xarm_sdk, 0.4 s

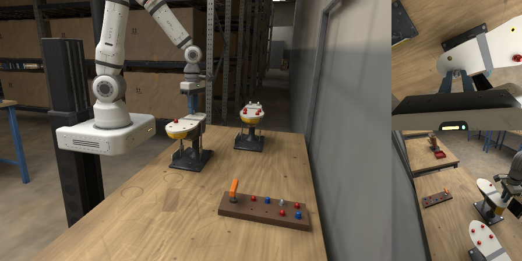R 385 101 198, 0 0 -100, -33 -94 0, 22. Camera 717 -894 442, -29 91 -30, 95 31 0
arm.set_servo_cartesian([384.7, 100.5, 197.9, -179.8, 0.3, -19.1])
arm.set_gripper_position(170)

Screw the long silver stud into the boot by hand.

arm.set_servo_cartesian([385.8, 100.9, 197.7, -179.8, 0.3, -12.6])
arm.set_gripper_position(0)
